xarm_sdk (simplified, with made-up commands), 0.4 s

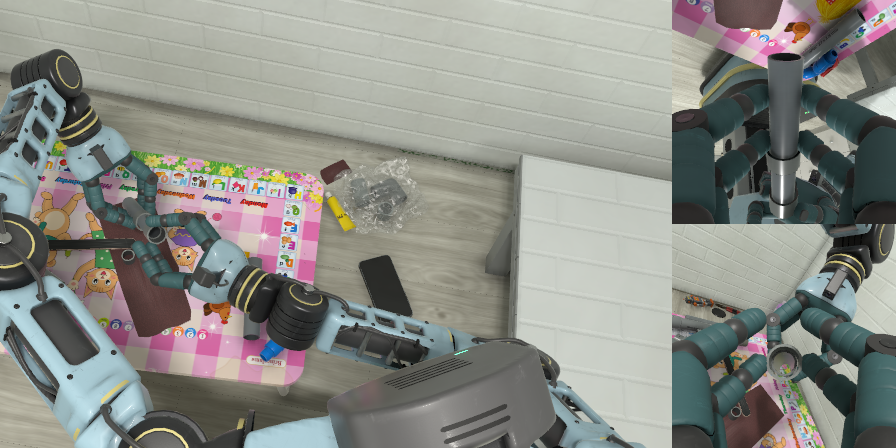R 393 324 531, 42 91 -4, 77 -33 54, 21, tips 19 -19 131, 19 19 131, -19 20 131, -19 -19 131. L 466 374 462, -37 -51 -78, 68 -72 15, 14, tips 19 16 131, 19 -15 131, -19 -15 131, -19 15 131. Camera -101 137 1488, 50 -5 -87, 9 -99 10
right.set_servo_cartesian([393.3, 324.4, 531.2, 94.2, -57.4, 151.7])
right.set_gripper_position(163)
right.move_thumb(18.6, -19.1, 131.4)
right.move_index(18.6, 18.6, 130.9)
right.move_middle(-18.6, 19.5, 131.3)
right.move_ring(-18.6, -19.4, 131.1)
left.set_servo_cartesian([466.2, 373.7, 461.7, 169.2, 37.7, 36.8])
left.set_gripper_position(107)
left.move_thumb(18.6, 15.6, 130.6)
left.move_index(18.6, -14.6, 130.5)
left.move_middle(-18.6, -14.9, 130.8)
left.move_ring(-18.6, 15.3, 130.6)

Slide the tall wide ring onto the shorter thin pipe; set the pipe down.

right.set_servo_cartesian([398.0, 329.0, 526.0, 94.3, -57.3, 151.7])
right.set_gripper_position(165)
right.move_thumb(18.6, -18.9, 131.7)
right.move_index(18.6, 19.2, 131.2)
right.move_middle(-18.6, 12.5, 129.3)
right.move_ring(-18.6, -12.5, 129.2)
left.set_servo_cartesian([466.0, 374.0, 461.9, 169.2, 37.7, 36.8])
left.set_gripper_position(4)
left.move_thumb(18.6, -1.9, 123.2)
left.move_index(18.6, 15.4, 113.5)
left.move_middle(-18.6, 17.0, 111.9)
left.move_ring(-18.6, -14.7, 112.7)
